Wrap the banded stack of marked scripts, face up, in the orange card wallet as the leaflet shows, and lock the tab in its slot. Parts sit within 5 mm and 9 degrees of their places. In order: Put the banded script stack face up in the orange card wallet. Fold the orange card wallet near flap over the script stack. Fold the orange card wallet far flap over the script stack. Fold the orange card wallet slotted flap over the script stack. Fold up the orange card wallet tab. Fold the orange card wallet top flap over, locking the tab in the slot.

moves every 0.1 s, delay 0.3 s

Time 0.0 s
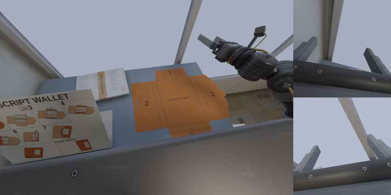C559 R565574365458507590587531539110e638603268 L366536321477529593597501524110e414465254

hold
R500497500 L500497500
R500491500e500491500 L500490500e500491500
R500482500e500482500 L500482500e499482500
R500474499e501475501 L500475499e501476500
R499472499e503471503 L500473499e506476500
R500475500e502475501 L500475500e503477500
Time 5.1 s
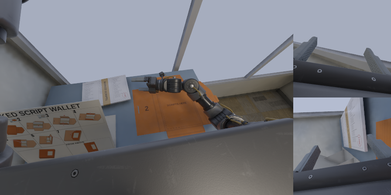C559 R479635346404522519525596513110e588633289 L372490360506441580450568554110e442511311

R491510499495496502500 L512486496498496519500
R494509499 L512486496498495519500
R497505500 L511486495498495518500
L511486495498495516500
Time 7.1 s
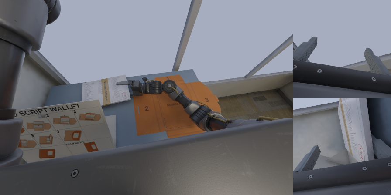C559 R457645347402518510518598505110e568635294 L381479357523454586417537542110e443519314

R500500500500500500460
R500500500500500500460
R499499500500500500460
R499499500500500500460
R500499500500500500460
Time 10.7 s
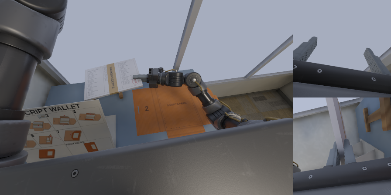C559 R485614344401505512505600501011e593631290 L394463352517471594401494516110e441528317

R546475492500501507500e533491480 L535470488507487513500
R546476490500501507500e532491477 L539470489509488512500
R546478487499501507500e532491473 L544471489511490510500
R546480485499501507500e530491469 L548474488513492509500
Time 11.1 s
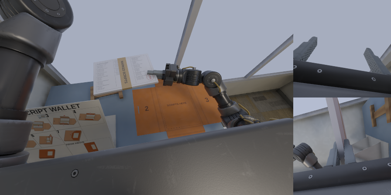C559 R501605342401500512499600500011e604628286 L403453349506469595403477499110e439532319

R545481484499501507500e529490467 L551477489516495507500
R546481483499501507500e527488465 L553481490518499506500
R545482483499501507500e525488464 L551488491518503504500
R546482483499501507500e522488463 L548493492518507501500
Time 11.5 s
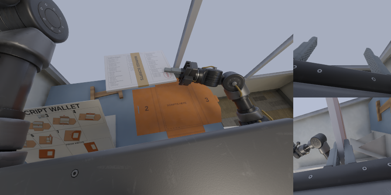C559 R523596336401492513492600498011e621622272 L424440344497454589410463477110e427539320

R545482483499501507500e518489463 L540496493517510499500
R545482483499501507500e514490464 L532499494516513498500e528527505
R541483485499502507500e509493468 L523502494514515497500
R535486487499502507500e504498473 L515503495512515496500
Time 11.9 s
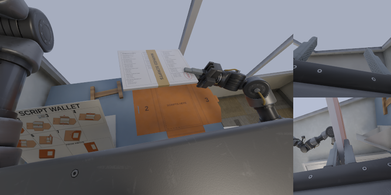C559 R541589328402485514485599497011e631616257 L444436341502434575410467473110e422544321

R526488490499501507500e499502480 L506502495509512496500
R518490493499501506500e497504486 L501501496506510496500
R510494497500501505500e496504492 L499500497504506498500
Re496505497
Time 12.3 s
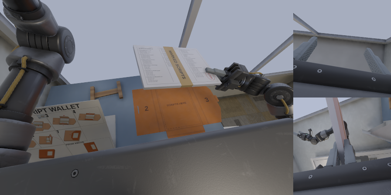C559 R555583322403480515479598495011e634613247 L453436339511422561405474485110e430553322

Re496504500
Re496504500
Re497504500
Re497505500
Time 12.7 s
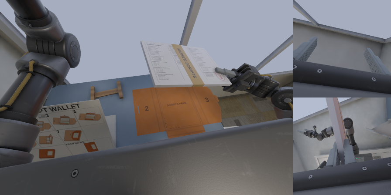C559 R561581321404476516475597495011e634613243 L453436338514418555403478492110e431557322

Re497504500
Re496504500
hold
hold
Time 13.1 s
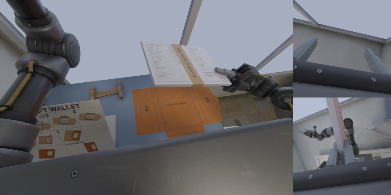C559 R561581321404476516475597495011e634613243 L453436338514418555403478492110e431556322

L499499498
hold
hold
hold
B500500503
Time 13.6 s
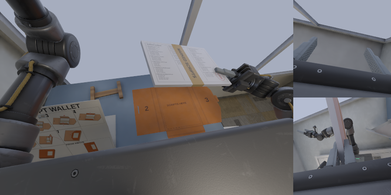C559 R561581321404476516475597495011e634613243 L453436338514418555403478492110e431557322

B500500512
B500500525
B500500539
B500500550
R497497500 L496500499 B500500560
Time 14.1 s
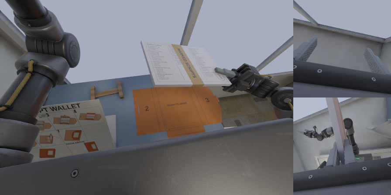C559 R561581321404476516475597495011e633613245 L453436338514418555403478492110e429556321

B500500567
B500500572
B500500576
B500500577
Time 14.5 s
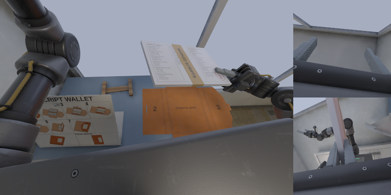C559 R561581321404476516475597495011e634613243 L453436338514418555403478492110e431556321

R499498500 B500500575
R500498500501500503500 B500500571
R500498499 B500500564
B500500555
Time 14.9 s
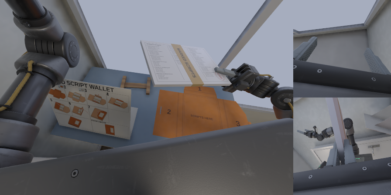C559 R561581321404476516475597495011e633613247 L453436338514418555403478492110e428556319

B500500544
B500500533
R501499499 L501500499 B500500519
L502500500 B499500507
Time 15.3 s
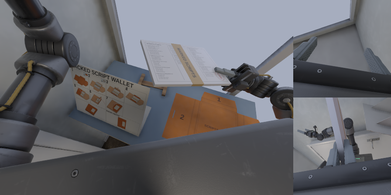C559 R561581321404476516475597495011e634613245 L453436338514418555403478492110e429556320

R502498499 B492500500
Re498503499 B480500499
R501497496e498503500 L501498494 B467500499
Re497504500 B456500499
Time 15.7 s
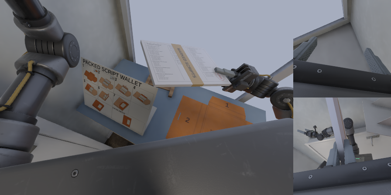C559 R561581321404476516475597495011e634613242 L453436338514418555403478492110e431556320

Re496504500 B447500499
Re496504500 B440500499
Re497504500 B437500499
Re497504500 B435500499
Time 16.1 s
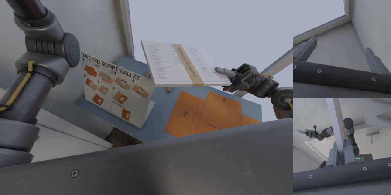C559 R561581321404476516475597495011e634613242 L453436338514418555403478492110e431556321

Re497504500 B437500499
Re496504500 B441500499
Re496504500 B447500499
Re497504500 B456500500
